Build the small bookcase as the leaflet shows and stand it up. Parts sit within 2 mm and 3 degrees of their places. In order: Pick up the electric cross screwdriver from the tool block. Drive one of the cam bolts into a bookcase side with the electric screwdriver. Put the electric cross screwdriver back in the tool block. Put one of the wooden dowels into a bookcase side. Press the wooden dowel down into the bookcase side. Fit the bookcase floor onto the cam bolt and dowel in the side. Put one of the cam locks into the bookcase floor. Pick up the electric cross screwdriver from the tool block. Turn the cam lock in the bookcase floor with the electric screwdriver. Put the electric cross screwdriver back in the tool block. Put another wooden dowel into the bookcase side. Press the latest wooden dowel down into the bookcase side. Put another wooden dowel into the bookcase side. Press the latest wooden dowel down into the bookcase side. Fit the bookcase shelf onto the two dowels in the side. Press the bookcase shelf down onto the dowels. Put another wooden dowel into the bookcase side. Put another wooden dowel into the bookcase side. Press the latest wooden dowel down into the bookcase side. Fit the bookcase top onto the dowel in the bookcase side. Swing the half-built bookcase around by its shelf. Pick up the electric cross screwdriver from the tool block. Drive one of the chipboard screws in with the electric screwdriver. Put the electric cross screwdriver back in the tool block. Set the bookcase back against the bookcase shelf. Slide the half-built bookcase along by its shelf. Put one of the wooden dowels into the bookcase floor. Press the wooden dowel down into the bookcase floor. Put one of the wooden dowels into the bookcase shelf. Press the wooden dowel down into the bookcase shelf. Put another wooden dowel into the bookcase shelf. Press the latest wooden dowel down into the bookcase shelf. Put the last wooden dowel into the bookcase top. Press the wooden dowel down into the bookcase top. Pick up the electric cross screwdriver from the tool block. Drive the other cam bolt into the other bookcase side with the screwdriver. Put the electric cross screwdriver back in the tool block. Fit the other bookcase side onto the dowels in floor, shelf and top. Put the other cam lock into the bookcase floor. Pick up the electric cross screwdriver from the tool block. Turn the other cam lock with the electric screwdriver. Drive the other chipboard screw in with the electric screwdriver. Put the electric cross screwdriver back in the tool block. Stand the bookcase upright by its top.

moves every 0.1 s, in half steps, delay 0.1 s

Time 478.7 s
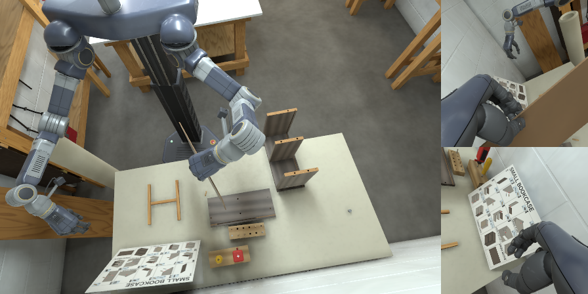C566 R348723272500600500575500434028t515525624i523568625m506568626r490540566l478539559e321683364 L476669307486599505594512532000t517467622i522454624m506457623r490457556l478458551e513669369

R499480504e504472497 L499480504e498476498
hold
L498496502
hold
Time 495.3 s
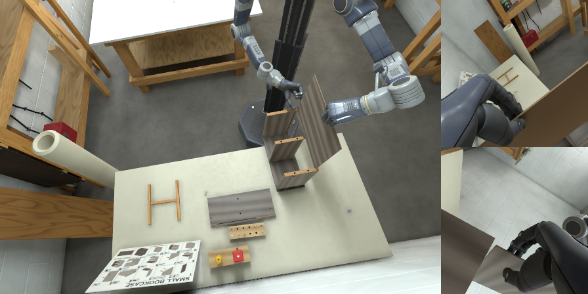C566 R578732400516517403599500516017t515530624i523563626m506562626r490540566l478539559e515719516 L586681353489599511599511501000t516467623i522455623m506457623r490457556l478458551e649674400

Rt500504500i500494500m500494500
Rt500504500i500494500m500494500
Rt500504500i500494500m500494499
Rt500504500i500494499m500494499
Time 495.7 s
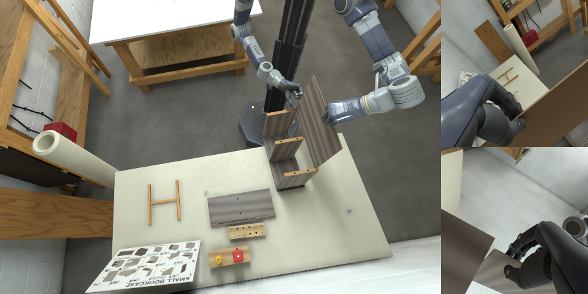C566 R578732400516517403599500516005t515535624i524556626m507555626r490540566l478539559e515719516 L586681353489599511599511501000t516467623i522455623m506458623r490457556l478458551e649675400

Rt499504500
Rt500502499m500498499
Rt501509497i499496499m499496498r500500498l501500499
Rt502515494i498494497m499493496r500500497l501500497
Rt502517494i498493497m499492496
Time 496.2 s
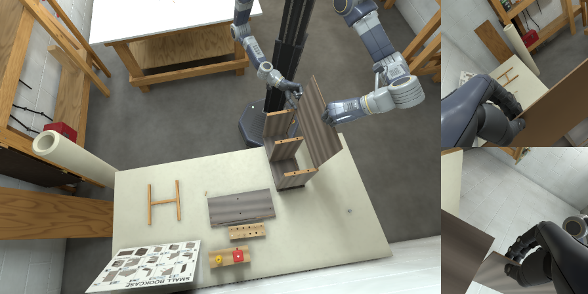C566 R578732400516517403599500516000t515538624i524552625m506552626r490540566l479539559e515719516 L586681353489599511599511501000t516467623i522455623m506458623r490457556l478458551e649675400

Ri498492497m499491495r500500497l501500497
R503502504r500500497 L499500504
R507506505r500500497l500500498 L499504504
R507508505r500500497l500500498 L500506502
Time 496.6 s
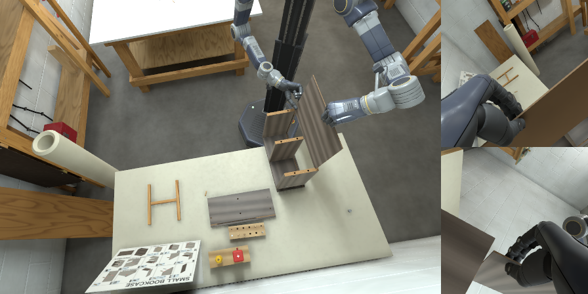C566 R578733400516517403599500516000t515538624i523551625m506552625r490540562l479539555e515719516 L585682353489599511599511501000t516467623i522455623m506458623r490457556l478458551e649675400

R503504504
R500502502r500501497l500501498 L498500502e504494499
R502502502 L499498504
L501498504
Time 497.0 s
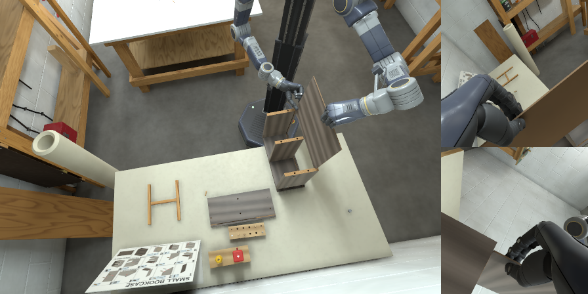C566 R579734400516517403599500516000t515538624i523551625m506552625r490540559l479540553e515719515 L586683353489599511599511501000t516467623i522455623m506458623r490457556l478458551e650675401

R499500504r499501498l500501499 L499498504
hold
R499500504 L499498504
Rr500501499l500501499 L499498504
R496500503 L499500504
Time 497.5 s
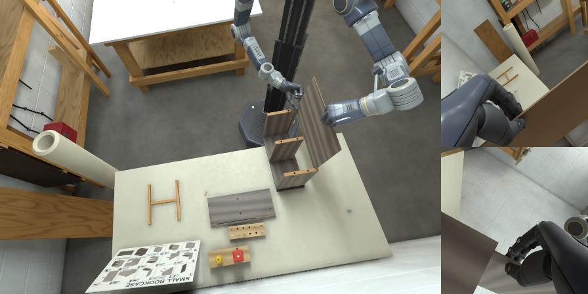C566 R579734400516517403599500516000t515538624i523551625m506552625r490542556l478541551e515719515 L586683353489599511599511501000t516467623i522455623m506458623r490457556l478458551e650675401

R496500503
R498502502
R499502504500500500500 L499500504
R499504504 L499502504
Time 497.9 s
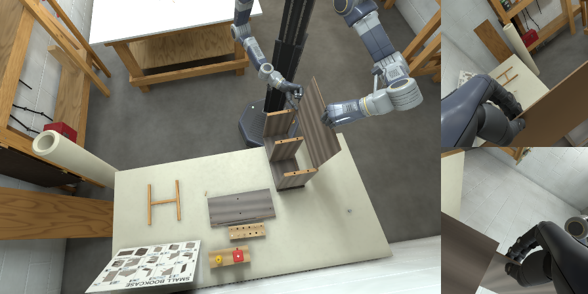C566 R579735400516517403599500516000t515538624i523551625m506552625r490542556l478542551e515719515 L586684353489599511599511501000t516467623i522455623m506458623r490457556l478458551e650675401

L499502504
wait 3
Rt501508497i499496498m500496498 Lt500458476m497519485
Rt500501500i500499500m500499500
Rt500499500i500502500m500502500
Rt500498500i500503500m500503500
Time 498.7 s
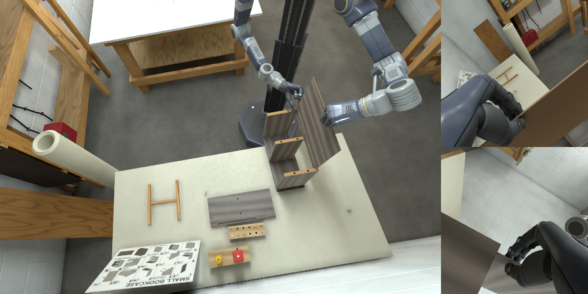C566 R579735400516518403599500516001t515537624i524552626m506553626r490542556l478542551e515719515 L586684353489599511599511501000t516467623i522455623m506458623r490457556l478458551e650676401

Rt500497500i500504500m500504500
Rt500492500i500510500m500509500r500499502l500499501
Rt500487500i500515500m500514500r500497503l501497503
Rt500491500r500499506l500499504
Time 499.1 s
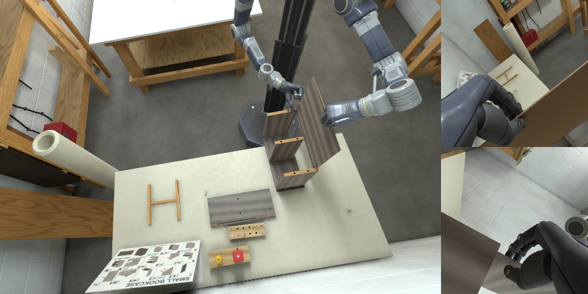C566 R579735400516517403599500516018t515529624i523562625m506562625r490541558l478540552e515719515 L586684353489599511599511501000t516467623i522455623m506458623r490457556l478458551e650676401

Rr500499504l500499503
Rr500500503l500501504
Rr500500502l501499504
Rr500500502l501499504
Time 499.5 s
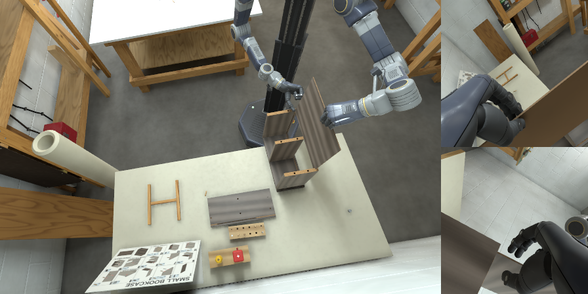C566 R579735400516517403599500516030t515525624i523569625m506569626r490540562l478540557e515719515 L586684353489599511599511501000t516467623i522455623m506458623r490457556l478458551e650676401

Rr500500502
Rr500500502
R498498514r500500502 L495502505499500496500
R495494537 L485514510497500492500
R491490554 L482530515495498493500
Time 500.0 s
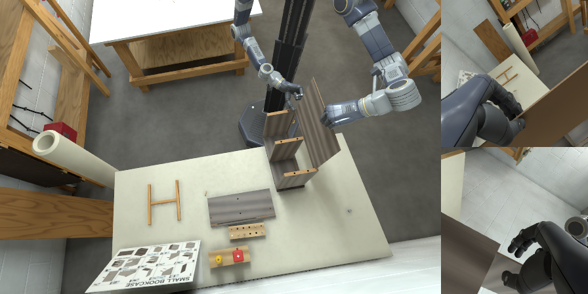C566 R579735402516518403599500516030t515524624i523569625m506569626r490540565l479539559e513718518 L585685353491599511600509501000t516467623i522455623m506458623r490457556l478458551e650676401

R488488558 L486546518495498495500
R489488556 L494564517496500499500
R493490551e462484531 L497582508
R495492539e466488519 L501594504
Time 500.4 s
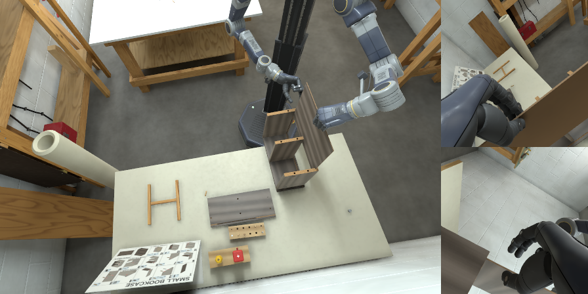C566 R577733414516518403599500516030t515524624i523569625m506569626r490540566l479539559e505715526 L583697356493600507600506501000t516467623i522455623m506458623r490457556l478458551e649685407

R496496519 L500598502e496540531
L498598502e494536529
R498500502500500502500 L498596502e490534528
L501596504e487532526
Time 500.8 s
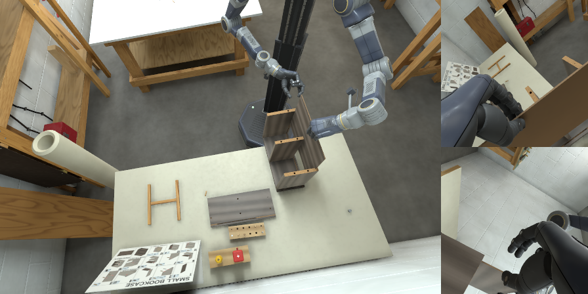C566 R576732417516518403599500516030t515524624i523569625m506569626r490540566l479539559e503714528 L583720356493600508600506501000t516467623i522455623m506458623r490457556l478458551e648693413

L501594504e485528524
L499580504e486522518
L499560504
R500498502 L498540502
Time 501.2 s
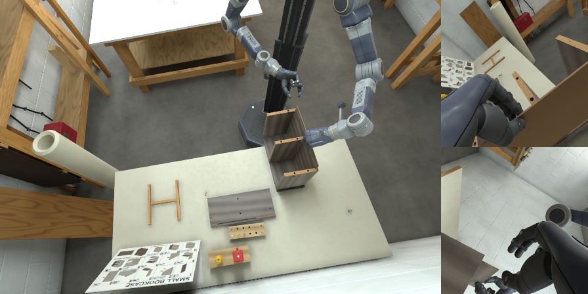C566 R576732417516518403599501516030t515524624i523569625m506569626r490540566l479539559e503714528 L583739356493600508600506501000t516467623i522455623m506458623r490457556l478458551e645699418

L500526502
L501514504
hold
hold
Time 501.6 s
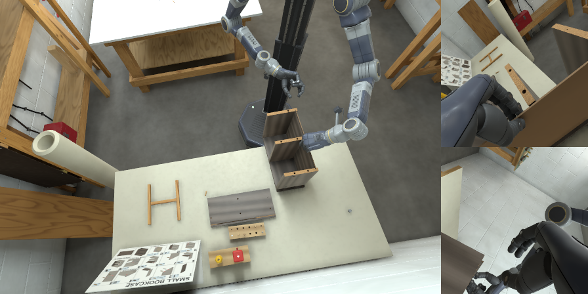C566 R576732417516518403599501516030t515524624i523569625m506569626r490540566l479539559e503714528 L583744356493600507600507501000t516467623i522455623m506458623r490457556l478458551e644700418

hold
L500498502
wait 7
R496498503500500498500 Lt500459477i492524483
R481492507507498493500 Lt499479492i496512493m499510493
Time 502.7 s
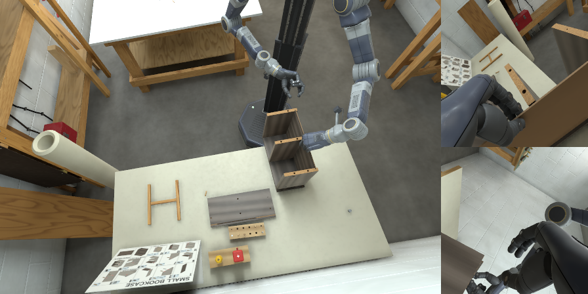C566 R576732417516518403599500516030t515524624i523569625m506569626r490540566l479539559e503714528 L583744356494600507600506501000t516467623i522455623m506457623r490457556l478458551e644700418

R461484509514496486500 L498500502t500501500i500499500m500500501
R445474511520494481500 Lt500502500i500498500m500499500
R437470512523494477500 Lt499502500i500497500m500497500
R431468511525494476500 L501500504t499503500i500497500m500496499
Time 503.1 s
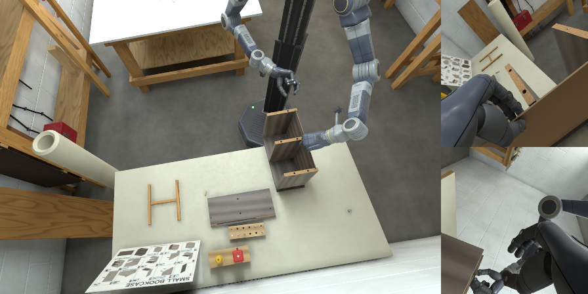C566 R567728419522527406597487519030t515524624i523569625m506569626r490540566l479539559e502712532 L583744356494600507600506501001t516470623i523453624m506456624r490457556l478458551e644700418

R427466512527496476500 L501494504t499507500i501487501m500485500r500501502l500501502
R427466512529498478500e503498506 L500468502t499512501i501480502m500476502r500503504l501502503
R425466512529498478500e506502499 L498442502500498500500t499507501i501482502r500502506l501502505
R421464515530498480500e511506494 L495442505500486498500t500501501i500489501m501488501r500501504l500501504
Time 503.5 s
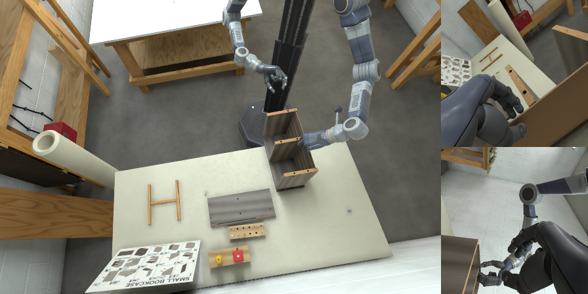C566 R552722421531542414593466517030t515524624i523569625m506569626r490540566l479539559e503712534 L583740356494600507600506502027t515479624i524438625m506437625r490459559l479460553e645698417

R417462515530502480500 L491454507500474498500t500497500
R415460515530504482500 L489474508500468498500t500497500i500498500r500500502l500500502
R413460516530506482500 L487492508500466498500
R415462513528508484500e524520456 L487500508500466498500r500500502l500500502
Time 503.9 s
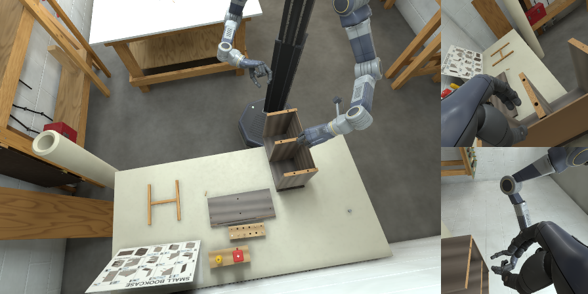C566 R534714425537555425587450506030t515524624i523569625m506569626r490540566l479539559e508714530 L581732357494600506598505521032t515477624i524430626m507430625r490460563l478460557e646701422

R417464513526512486500e510516454 L489500508500468498500r500500502l500500502
R415464515528514486500e474502473 L489498508500468498500r500500502
R411460516528518486500e439488496 L487498508500466498500
R407456516524522487500 L485498508500464498500
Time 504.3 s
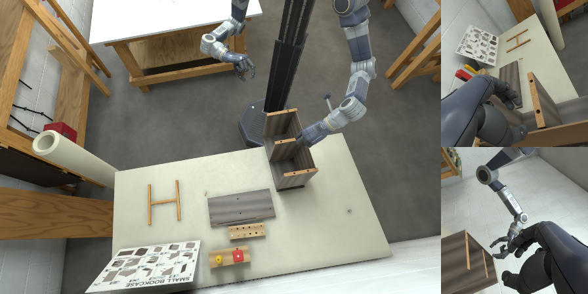C566 R515706428537566435580442487030t515524624i523569625m506569626r490540566l479539559e503715525 L578732357494600504589504545032t515477624i524430626m507430625r490460565l478460559e644705428

R403456517523524489500 L485500508499464496500
R407458516521526491500 L487498508501464496500
R413460516519530491500 L487498508502464498500
R418462517517532492500 L489500508500464498500e486512514
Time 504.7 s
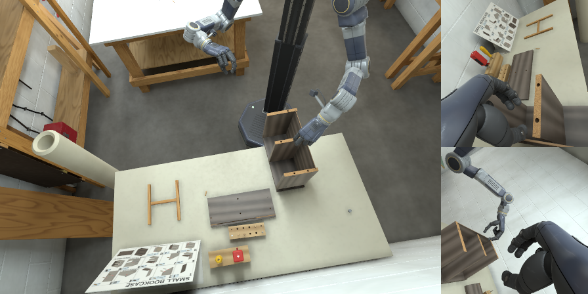C566 R494697432532574441570440462030t515524624i523569625m506569626r490540566l479539559e489708529 L575732359495600503574501568032t515477624i524430626m507430625r490460566l478460559e641709432

R420464517515532492500 L491502507500464498500
R423464516513534494500 L491502505500464498500
R425466516511534494500 L489504506500464498500
R429468515510534497500e482480515 L491506507500464498500
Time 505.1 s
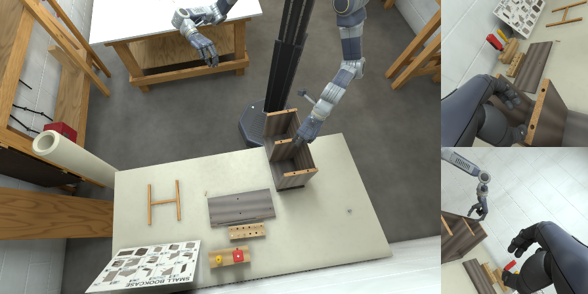C566 R476690435521580443555442439030t515524624i523569625m506569626r490540566l479539559e482702534 L573733360496600502553501585032t515477624i524430626m507430625r490460566l478460559e636712435

R431468513508536497500 L491506507500464498500
R435468513506536499500 L491508505500464498500
R439470514506536499500 L493508505499464496500
R441472514506536499500 L493508505499464496500
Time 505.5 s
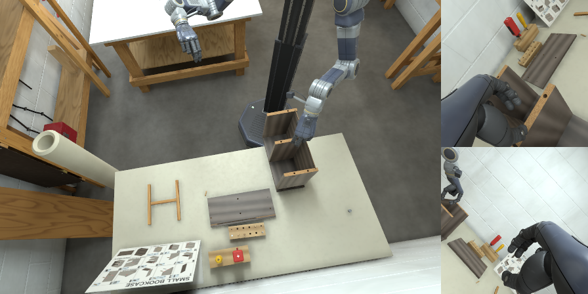C566 R460683438508583444535445424030t515524624i523569625m506569626r490540566l479539559e479698538 L570734361497600501527500596032t515477624i524430626m507430625r490460566l478460559e631713435

R443472512504536499500 L493506505500464498500
R445472511504536501500 L491506505500464498500
R447472511504536503500 L491508505502464498500
R447474511503536504500e490492499 L492506503500468498500e486492472
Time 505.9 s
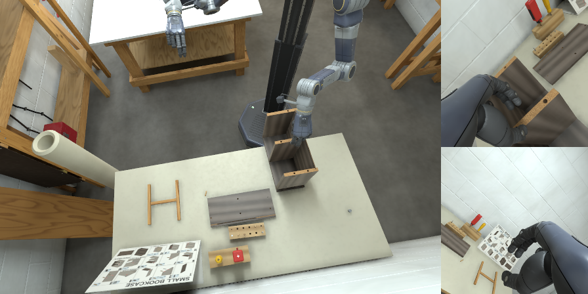C566 R446677441494585448512449415030t515524624i523569625m506569626r490540566l479539559e476693542 L568736362499600500500500600032t515477624i524430626m507430625r490460566l478460559e627713432

R449474511501534504500e491496493 L496504503500474498500
R459478508502530502500e488490500 L498502502500484498500
R469482508502526502500
R481488507500516502500
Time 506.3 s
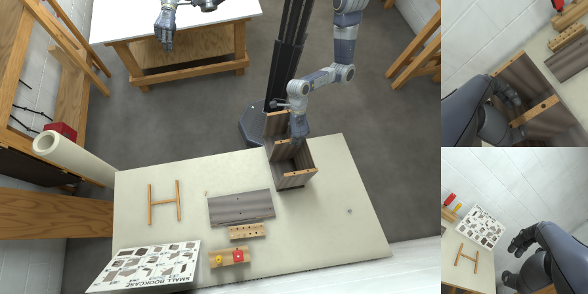C566 R435673443480586453492450414030t515524624i523569625m506569626r490540566l479539559e473691542 L566737362500600500484500599032t515477624i524430626m507430625r490460566l478460559e625712429

hold
hold
hold
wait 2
R506500499 L506502499
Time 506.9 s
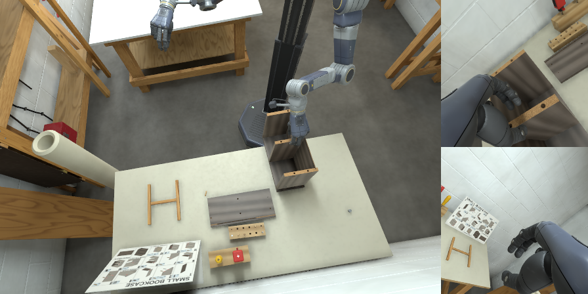C566 R433672443477586454488450414030t515524624i523569625m506569626r490540566l479539559e473690542 L567737362500600500484500599032t515477624i524430626m507430625r490460566l478460559e625712429

R508500501
hold
R504498501 L504500501
hold
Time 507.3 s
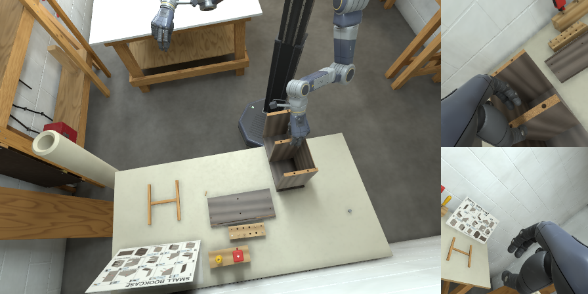C566 R434672443477586453488450414030t515524624i523569625m506569626r490540566l479539559e473691542 L567737362500600500484500599032t515477624i524430626m507430625r490460566l478460559e625712429

hold
L500524502500500502500
L501548504
L501556504
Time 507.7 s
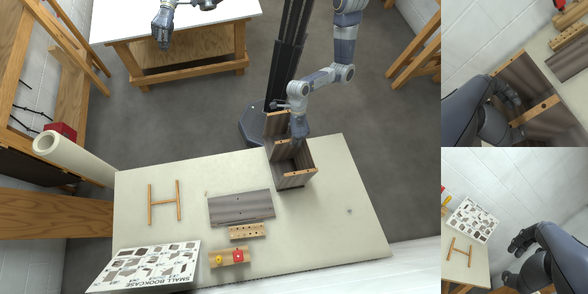C566 R433672443477586454488450414030t515524624i523569625m506569626r490540566l479539559e473691542 L567741362500600500484500599032t515477624i524430626m507430625r490460566l478460559e625713432

L502550502500502500500
L502530502
hold
hold
